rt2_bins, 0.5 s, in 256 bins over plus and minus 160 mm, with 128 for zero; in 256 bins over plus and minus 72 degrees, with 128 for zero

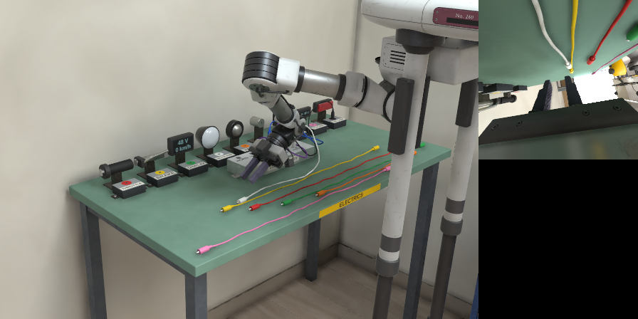R 586 195 56, -1 82 -57, -100 -1 0, 26. Base. Camera -553 1283 732, 68 -63 -37, -67 -74 1

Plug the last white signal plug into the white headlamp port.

0 119 143 121 128 128 136 194 128 128 128
